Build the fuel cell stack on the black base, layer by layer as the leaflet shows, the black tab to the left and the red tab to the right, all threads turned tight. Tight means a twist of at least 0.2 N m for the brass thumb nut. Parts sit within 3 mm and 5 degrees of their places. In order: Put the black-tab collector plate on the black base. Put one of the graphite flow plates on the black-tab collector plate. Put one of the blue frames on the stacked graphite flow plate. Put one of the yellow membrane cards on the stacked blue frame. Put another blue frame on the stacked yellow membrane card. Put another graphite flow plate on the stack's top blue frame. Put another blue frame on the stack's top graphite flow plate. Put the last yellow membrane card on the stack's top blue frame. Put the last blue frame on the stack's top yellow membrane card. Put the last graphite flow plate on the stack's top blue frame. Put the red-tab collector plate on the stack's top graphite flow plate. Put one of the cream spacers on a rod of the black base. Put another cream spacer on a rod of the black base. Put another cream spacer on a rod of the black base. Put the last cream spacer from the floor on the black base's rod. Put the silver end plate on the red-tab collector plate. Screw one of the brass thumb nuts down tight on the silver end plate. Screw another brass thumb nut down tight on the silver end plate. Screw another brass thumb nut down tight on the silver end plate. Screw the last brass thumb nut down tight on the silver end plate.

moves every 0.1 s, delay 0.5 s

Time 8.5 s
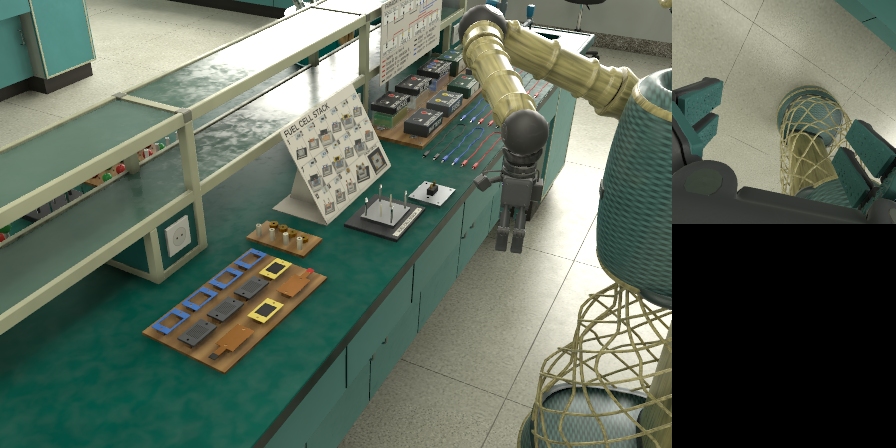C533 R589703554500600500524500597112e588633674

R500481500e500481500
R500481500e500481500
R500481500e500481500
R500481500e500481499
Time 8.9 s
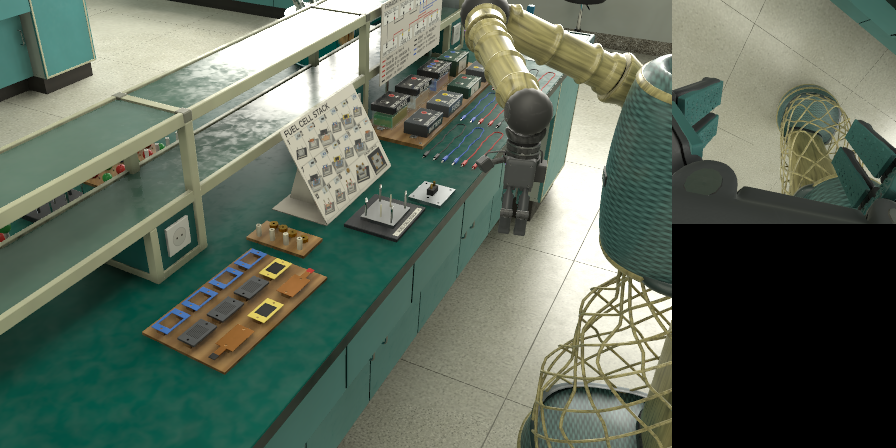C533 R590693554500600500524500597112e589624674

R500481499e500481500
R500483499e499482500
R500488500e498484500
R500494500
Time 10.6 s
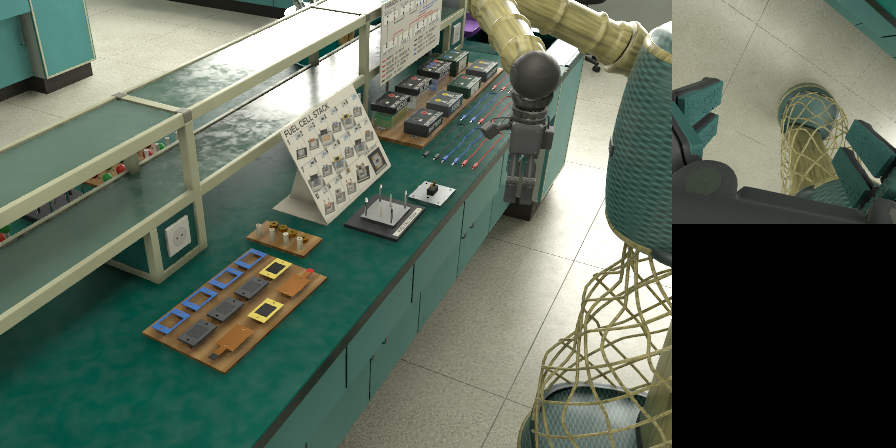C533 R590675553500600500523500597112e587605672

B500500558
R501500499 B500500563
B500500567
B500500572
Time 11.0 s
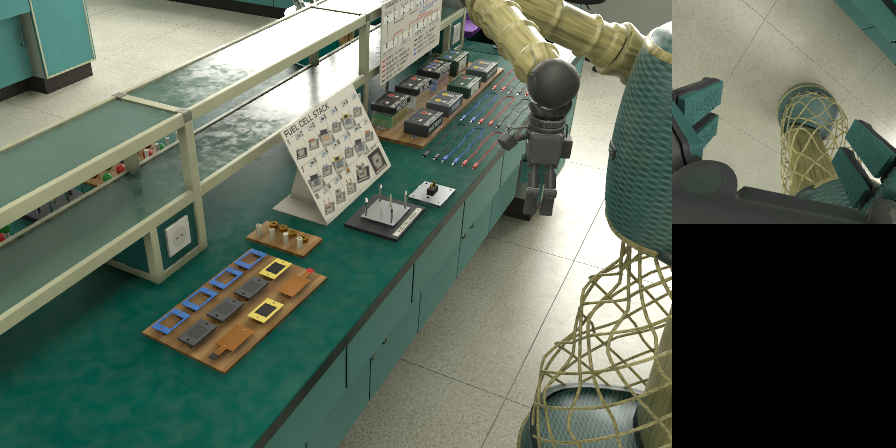C533 R597675541500600500513500599112e582605660

B500500575
B500500578
B500500580
B500500581
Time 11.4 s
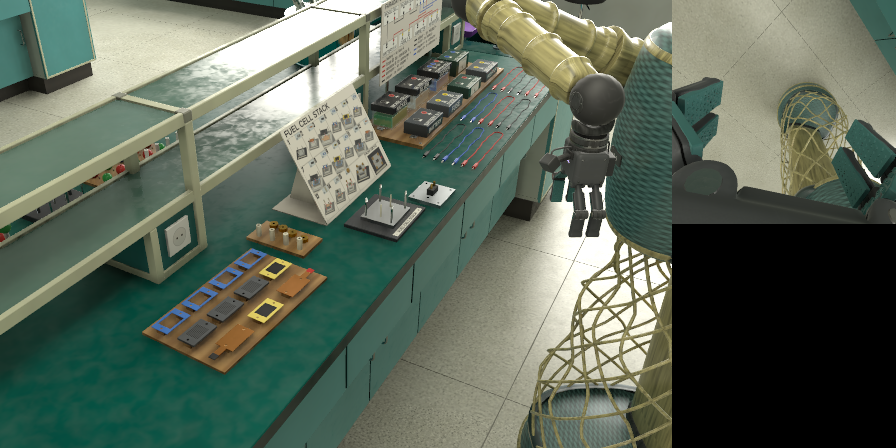C533 R611676522500600500496500600112e576605637

B500500582
B500500582
B500500580
B500500579
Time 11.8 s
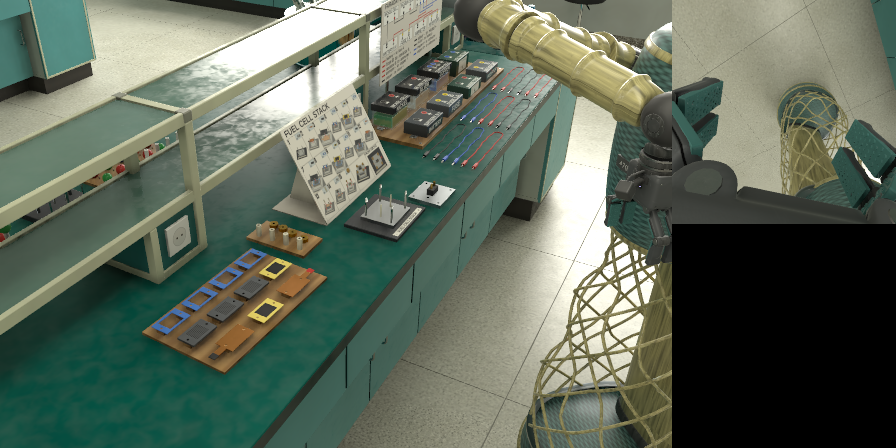C533 R635676502500600500473500596112e574605606

B500500577
B500500574
B500500571
B500500567
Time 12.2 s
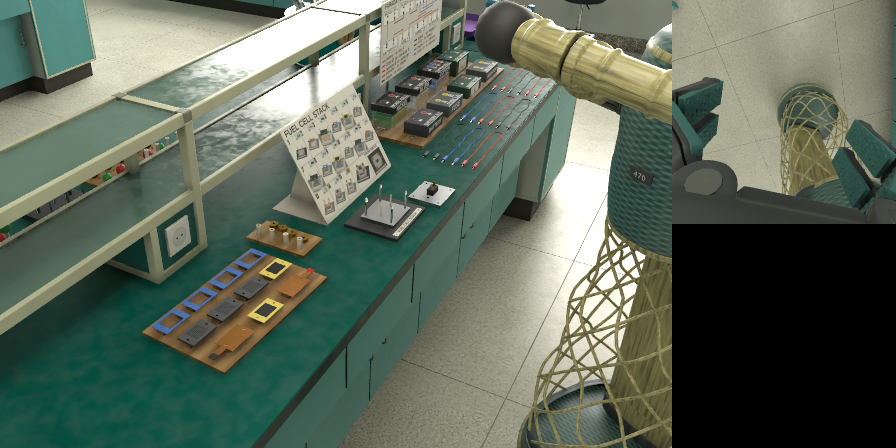C533 R665676487500600500450500586112e581605572

B500500561
B500500556
B500500551
B500500544
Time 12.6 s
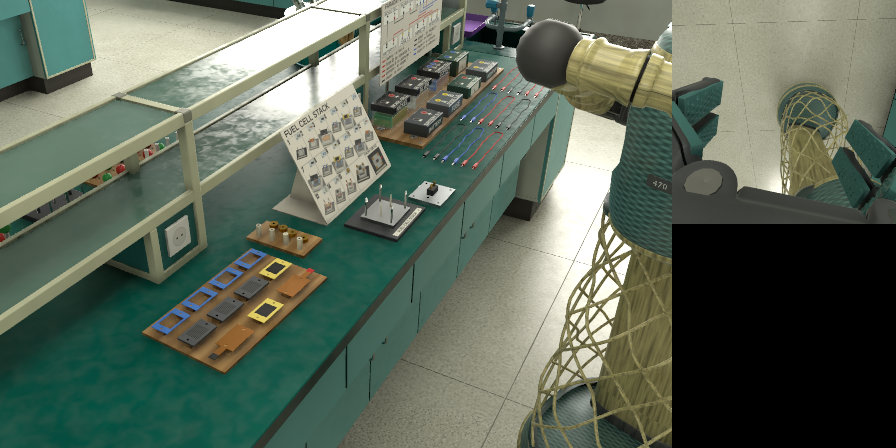C533 R697676480500600500431500572112e594605542

B500500537
B500500531
R499500500 B500500524
R499500500 B500500516
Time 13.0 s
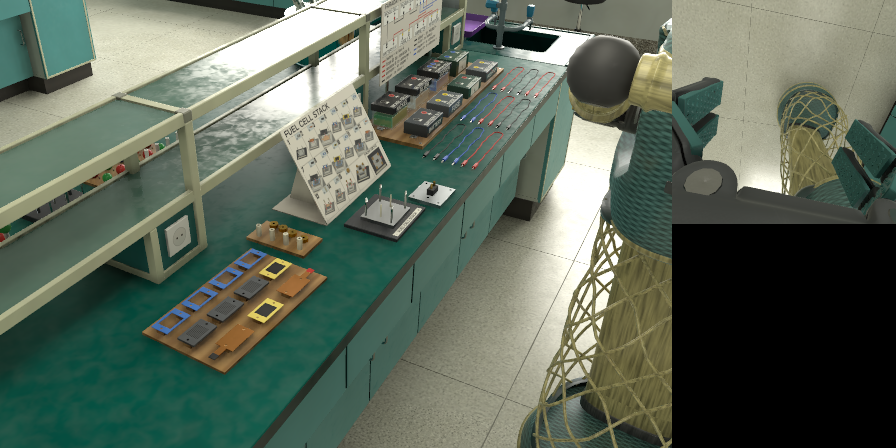C533 R723676480500600500418500557112e610605521

R498499500 B500500508
B501500500
B503500493
B506500485
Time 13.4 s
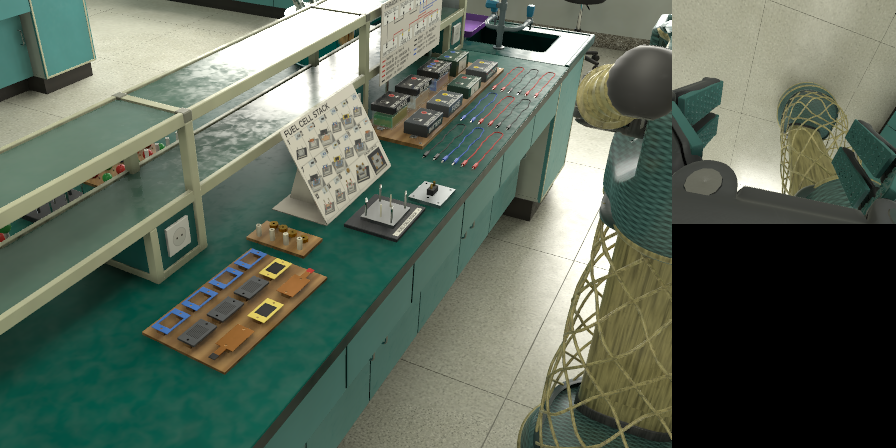C533 R739676482500600500412500547112e622604510

B510500477
B514500470
B517499463
B520499455
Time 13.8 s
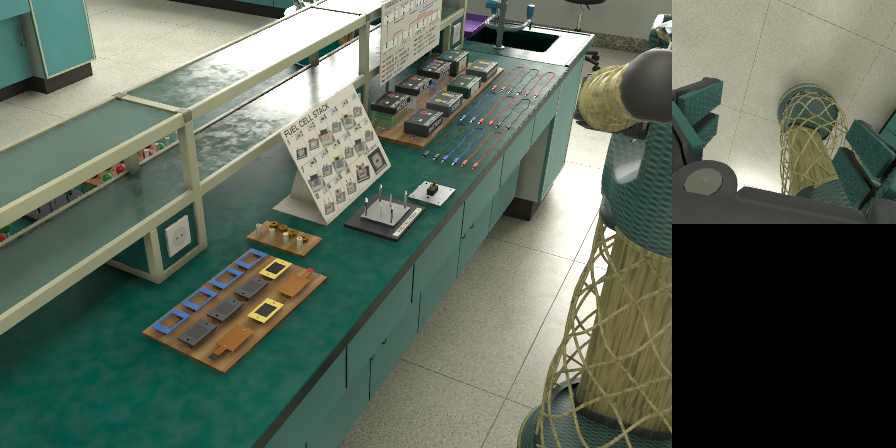C533 R742675483500600500410500545112e624604508

R499500500 B523499450
B526499445
B529498439
R499500500 B531498433
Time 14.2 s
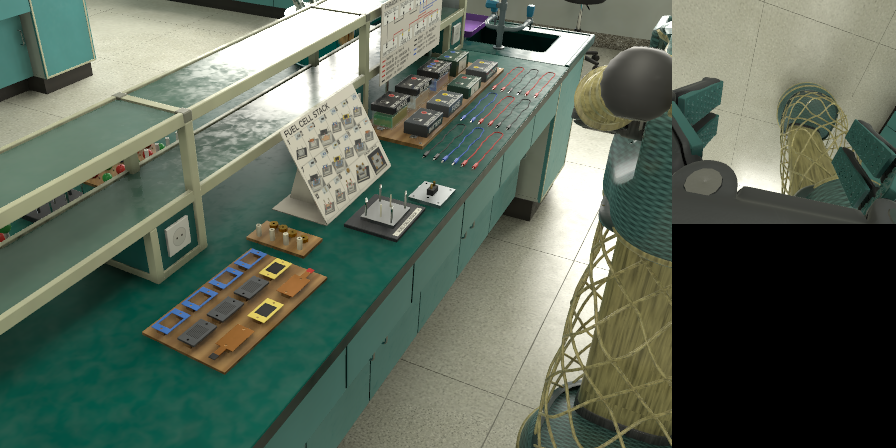C533 R731675477500600500414500550112e616604510

B532498431
B534498427
B536497423
B537497421
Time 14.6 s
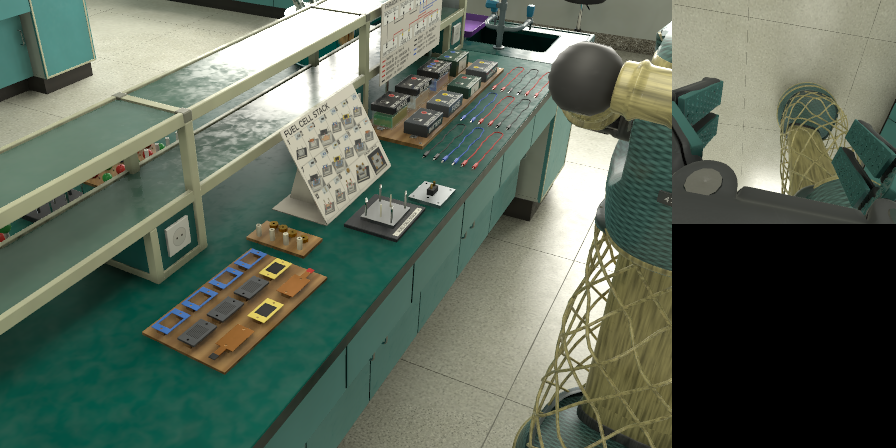C533 R705675467500600500422500563112e596605516

R498500501 B537497422
B537497420
R501499501 B538497419
B537497420
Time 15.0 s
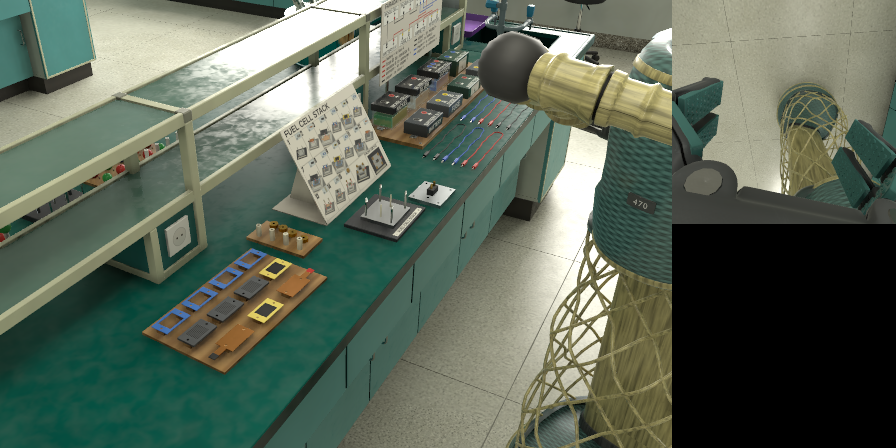C533 R666676459500600500438500578112e570605531

B537497421
B536497425
B534497427
B532497430
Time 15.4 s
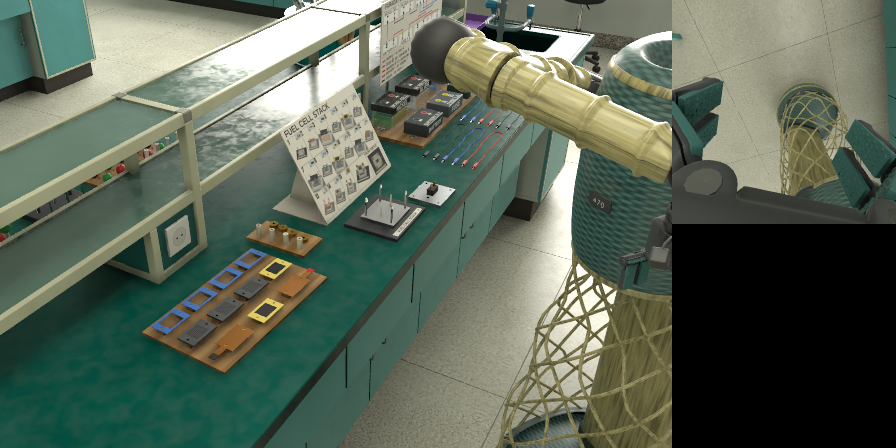C533 R619676461500600500459500591112e544605555

B531498435
B529498441
R501500499 B526498444
B523498450
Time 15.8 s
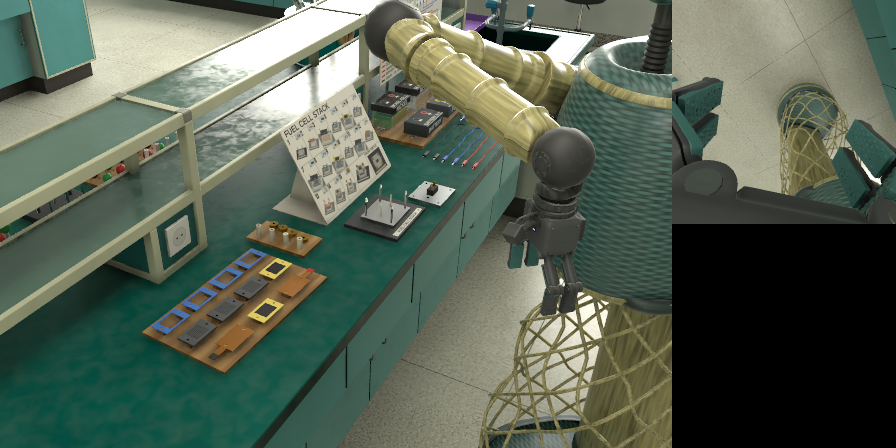C533 R576676474500600500482500598112e526605584

B520499457
B517499464
B514499469
R501500499 B510499476
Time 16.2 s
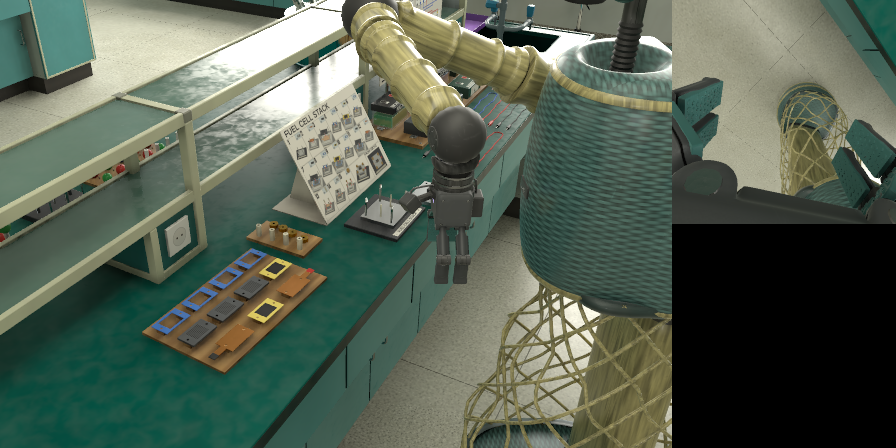C533 R543676494500600500503500600112e516605611

B507499484
R502499498 B504499491
hold
hold
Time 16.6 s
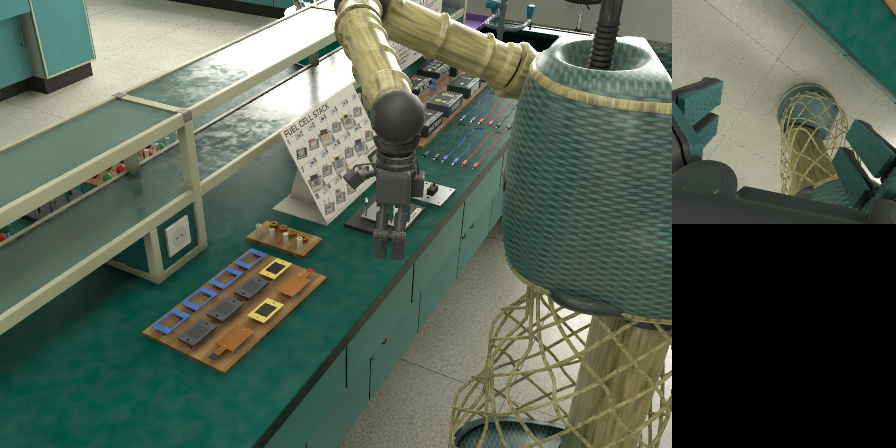C533 R523675510500600500517500599112e513605629

hold
R500500501
hold
hold
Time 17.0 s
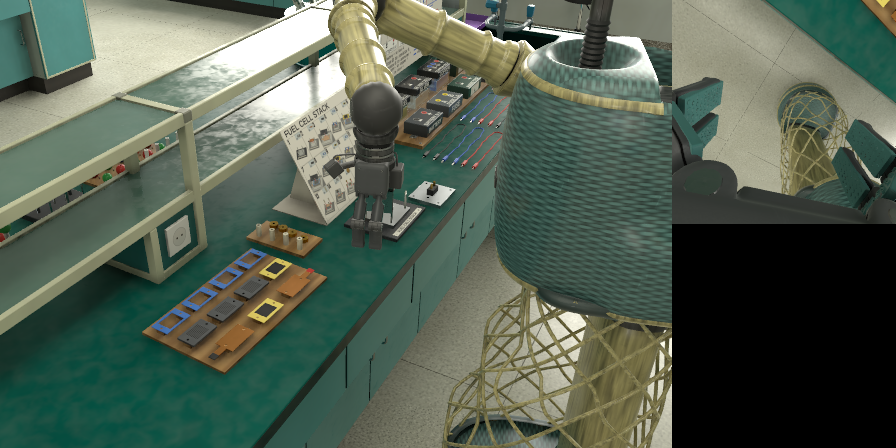C533 R517675516500600500522500598112e512605636

hold
R492509505500505500500 B500500500
R481519510500511500492
R472528515500518500500
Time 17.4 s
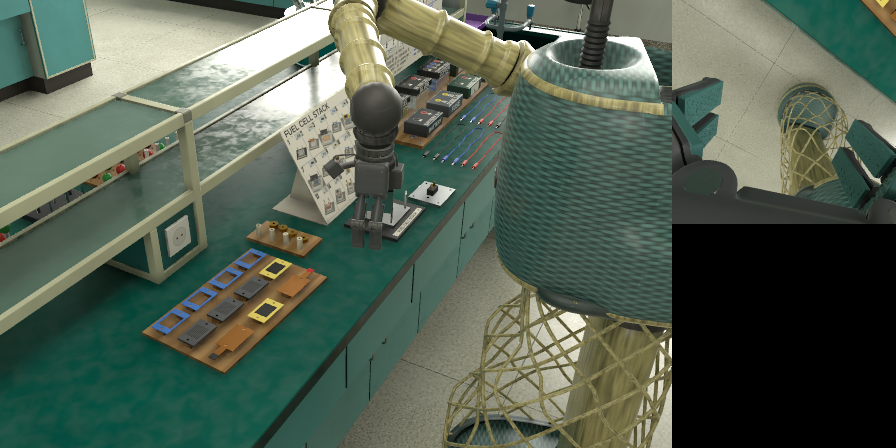C533 R517675516500600500522500598112e512605636

R467533518500524500487
R464536519500527500500
R464536519500527500494
R465536519500527501500
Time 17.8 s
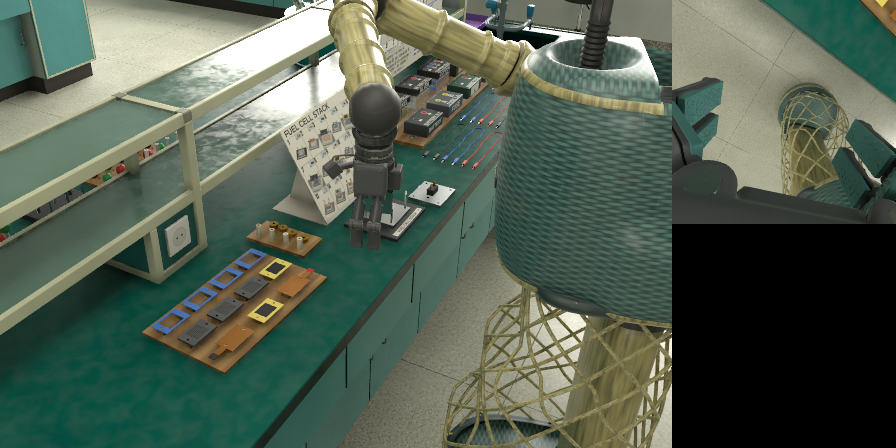C533 R515677517500600500525500597112e512605637

R465536519500527501494
R465536519500527501500
R464536519500527501495
R464536519500527501500
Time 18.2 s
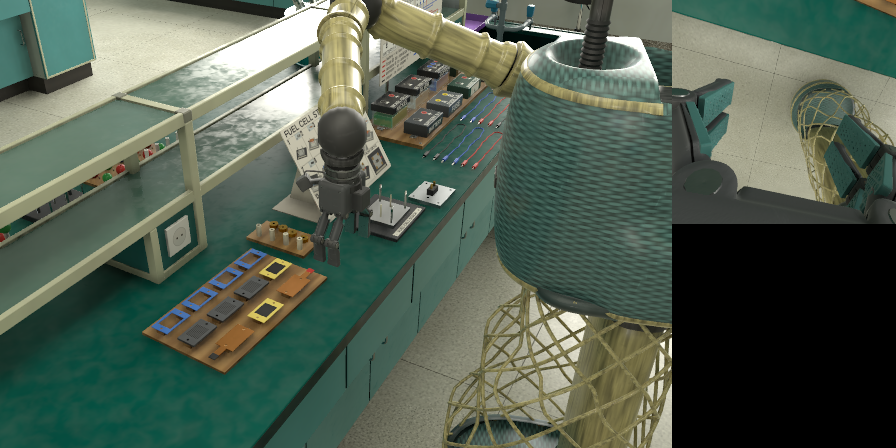C533 R501691524501600500556499583099e510610642

R465536519500527501495
R465536519500528501500
R465536519500528501494
R465536519499527501500
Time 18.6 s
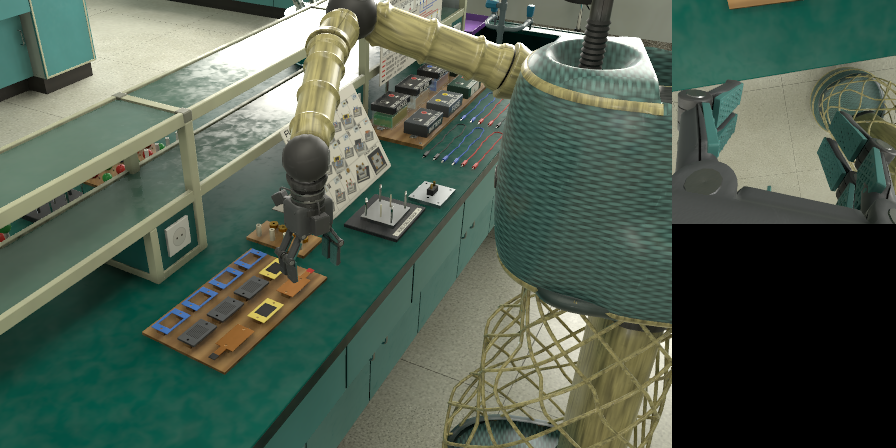C533 R485708533501600500585499553086e508616646

R465537519500526501495
R466538518500525501500
R469540516500524501497
R473543513500521501500
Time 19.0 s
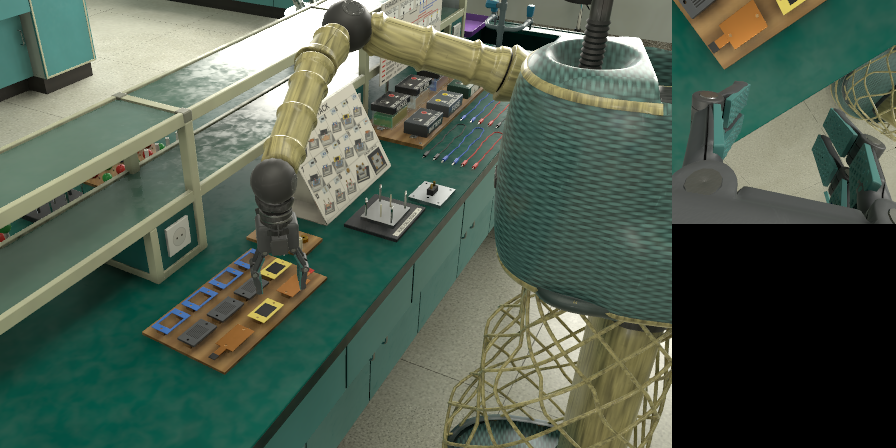C533 R469724541501600501599499512075e506624648

R478544511500517501500
R487538507500510501500
R496528502
R500514499500500501500
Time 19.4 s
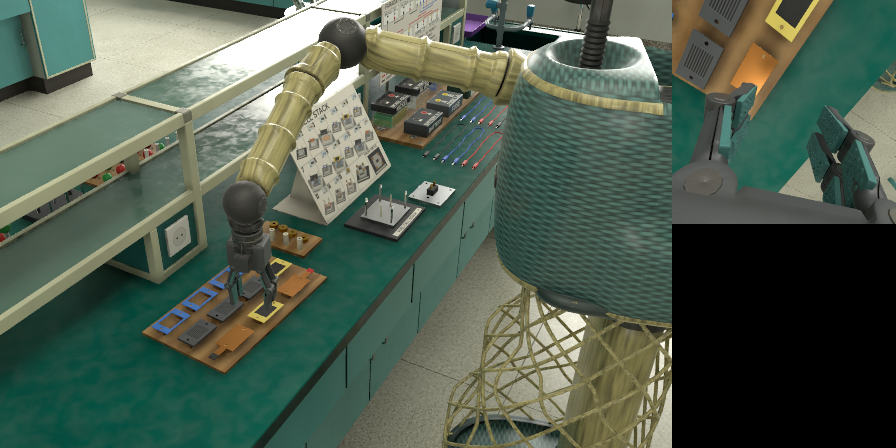C533 R454741550501600500596500472063e503634648

R501504499
hold
hold
hold
